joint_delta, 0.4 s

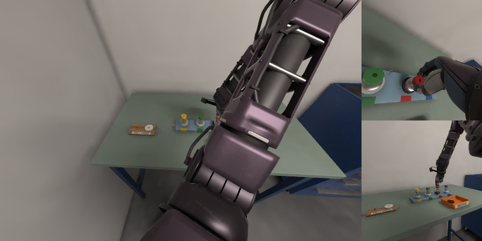R joints 10 136 -80 128 38 -35 146, 130 -558 939, 1 1 -100, -6 -100 -1, 20, tips 14 23 104, 20 55 105, 5 55 105, -8 35 47, -18 35 43. Torso joints 649. Base. Head -61 46. Camera 87 -74 1371, 34 -61 -72, -88 -48 0

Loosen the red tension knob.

R775527309410068800286485t500517494i499492497m500491496r500499500l500500500 B500500500
